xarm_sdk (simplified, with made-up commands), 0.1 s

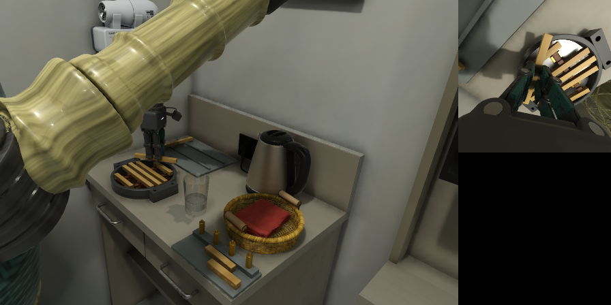R 650 86 78, 0 -1 -100, -95 -32 0, 12. Base. Camera -60 -589 528, 79 45 -42, 51 -86 5
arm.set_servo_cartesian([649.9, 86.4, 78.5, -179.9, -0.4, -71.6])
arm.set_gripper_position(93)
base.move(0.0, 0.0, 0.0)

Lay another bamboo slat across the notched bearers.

arm.set_servo_cartesian([597.1, 87.7, 78.3, -180.3, -0.3, -88.1])
arm.set_gripper_position(3)
